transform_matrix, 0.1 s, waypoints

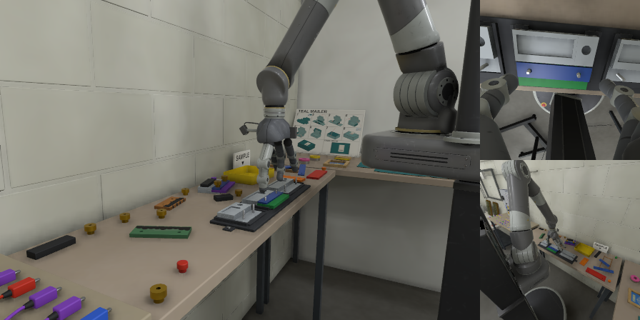R 387 207 877, 0 0 -100, 25 -97 1, 113, tips 0 -70 176, 30 124 157, 0 66 178, -30 125 157. Base. Camera -129 963 1085, 64 -75 -17, -76 -65 1
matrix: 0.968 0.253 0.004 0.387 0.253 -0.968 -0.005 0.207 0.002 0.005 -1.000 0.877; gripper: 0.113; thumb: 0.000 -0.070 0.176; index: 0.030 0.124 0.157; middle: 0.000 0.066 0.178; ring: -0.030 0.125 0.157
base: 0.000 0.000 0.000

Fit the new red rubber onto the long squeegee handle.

matrix: 0.933 0.360 0.004 0.400 0.360 -0.933 -0.004 0.174 0.002 0.005 -1.000 0.878; gripper: 0.098; thumb: 0.000 -0.065 0.176; middle: 0.000 0.054 0.178; ring: -0.030 0.124 0.157
base: 0.000 0.000 0.001
